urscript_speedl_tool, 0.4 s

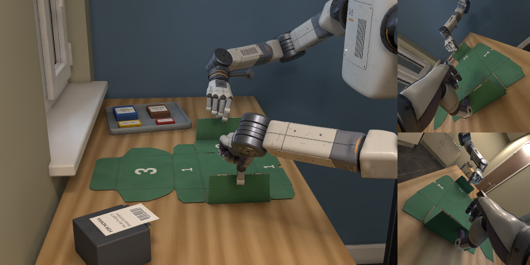R 68 508 1446, -11 94 -33, 11 -32 -94, 30, tips 16 16 107, 16 78 108, 6 43 74, -10 40 66, -22 39 60. L 92 508 1108, -15 94 31, 2 31 -95, 31, tips 15 -15 107, 16 -78 107, 6 -44 74, -10 -40 66, -22 -39 60. Base. Camera 579, 0 35 94, 100 0 0

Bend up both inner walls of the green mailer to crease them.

speedl(in_tool([0.037, -0.103, -0.011, 0.33, 0.00, 0.00]), a=5) # right
rq_move(176) # right
set_thumb([0.000, 0.000, 0.000]) # right
set_index([0.000, 0.000, 0.000]) # right
set_middle([0.000, 0.000, 0.000]) # right
set_ring([0.000, 0.000, 0.000]) # right
set_little([0.000, 0.000, 0.000]) # right
speedl(in_tool([0.037, 0.104, -0.010, -0.33, 0.00, 0.00]), a=5) # left
rq_move(173) # left
set_thumb([0.000, 0.000, 0.000]) # left
set_index([0.000, 0.000, 0.000]) # left
set_middle([0.000, 0.000, 0.000]) # left
set_ring([0.000, 0.000, 0.000]) # left
set_little([0.000, 0.000, 0.000]) # left
set_base([0.000, 0.000, 0.000])
